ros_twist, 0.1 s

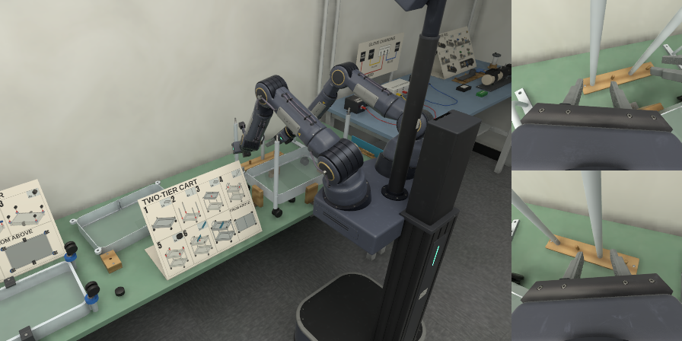R 706 -62 827, 71 29 -64, 37 -93 -1, 50. L 688 129 858, 72 -30 -63, -38 -92 1, 50. Base. Camera -612 1062 1791, 66 -51 -55, -62 -79 -1

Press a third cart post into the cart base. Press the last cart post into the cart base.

right_twist: {linear: {x: 0.021, y: 0.014, z: -0.001}, angular: {x: 0.02, y: 0.00, z: -0.09}}
right_gripper: {position: 0.050}
left_twist: {linear: {x: 0.078, y: -0.008, z: -0.090}, angular: {x: 0.02, y: 0.02, z: 0.07}}
left_gripper: {position: 0.050}
cmd_vel: {linear: {x: 0.000, y: 0.000}, angular: {z: 0.00}}
